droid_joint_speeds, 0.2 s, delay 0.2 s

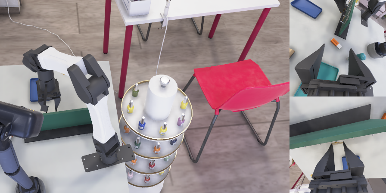R joints 29 15 100 71 86 36, 281 -133 873, -13 0 -99, 11 99 -1, 31. L joints 9 -5 141 37 34 112, 276 101 901, -5 -83 -56, -98 -6 18, 75. Camera -519 -63 2046, 52 -30 -80, -35 -93 13

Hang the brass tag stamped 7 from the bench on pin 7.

[0.01, -0.07, 0.09, -0.10, 0.00, 0.00, 0.62, 0.00, 0.00, 0.00, 0.00, 0.00, 0.00, 0.00]
